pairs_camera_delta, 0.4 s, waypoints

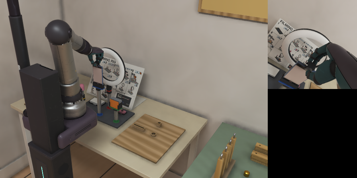R -223 -159 1660, 10 73 68, 50 -62 60, 20, tips 15 29 124, 23 64 125, 6 64 125, -10 43 56, -22 42 51. Base. Camera 1781, 2 -88 -47

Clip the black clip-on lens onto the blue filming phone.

position x=-1 y=+4 z=+2 rotation rx=+2.2 ry=+0.6 rz=-1.0 grip=-15 thumb thumb_x=+2 thumb_y=+22 thumb_z=-7 index index_x=-1 index_y=-11 index_z=-3 middle middle_x=+0 middle_y=-10 middle_z=-3 ring ring_x=+0 ring_y=+0 ring_z=+0 little little_x=+1 little_y=+0 little_z=+1 | base forward=+0 left=+0 turn_left=+0.0
